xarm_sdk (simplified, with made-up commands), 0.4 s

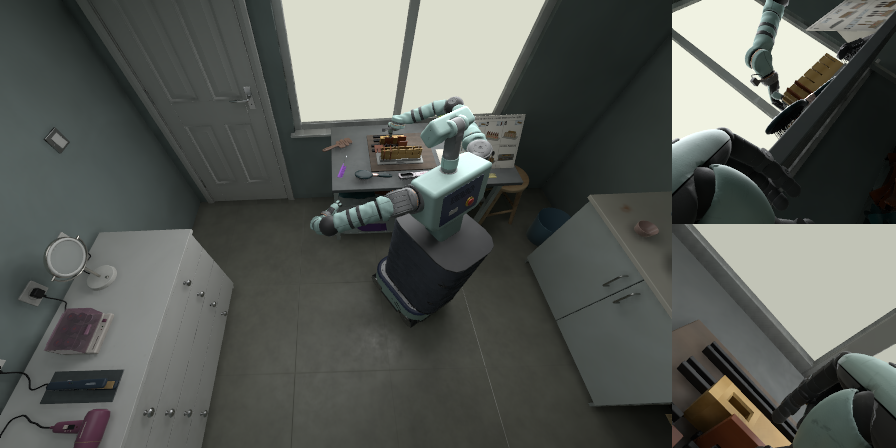R 665 -221 859, 6 -4 -100, 85 -51 7, 12, tips 12 22 105, 13 57 106, 5 36 62. L 463 296 706, 35 -60 -71, -24 68 -69, 18, tips 13 -24 105, 18 -55 105, 3 -55 106. Base. Camera -398 812 1996, 49 -28 -82, -54 -84 -4
right.set_servo_cartesian([665.0, -220.6, 859.5, 175.7, 0.3, 58.9])
right.set_gripper_position(129)
right.move_thumb(12.4, 21.7, 104.5)
right.move_index(12.8, 56.9, 105.8)
right.move_middle(5.0, 36.3, 62.0)
left.set_servo_cartesian([462.6, 295.6, 706.1, -135.8, 5.5, -155.3])
left.set_gripper_position(192)
left.move_thumb(12.9, -23.9, 104.7)
left.move_index(17.5, -54.7, 105.4)
left.move_middle(2.9, -54.8, 105.7)
base.move(0.0, 0.0, 0.0)

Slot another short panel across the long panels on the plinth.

right.set_servo_cartesian([664.4, -220.7, 855.4, 175.8, 0.3, 58.8])
right.set_gripper_position(130)
right.move_thumb(12.4, 21.8, 104.5)
right.move_index(12.7, 56.5, 105.8)
right.move_middle(4.8, 36.8, 62.1)
left.set_servo_cartesian([462.6, 295.6, 705.9, -135.8, 5.5, -155.3])
left.set_gripper_position(193)
left.move_thumb(12.8, -24.2, 104.6)
left.move_index(17.6, -55.3, 105.2)
left.move_middle(2.9, -54.7, 105.7)
base.move(0.0, -0.2, 0.0)
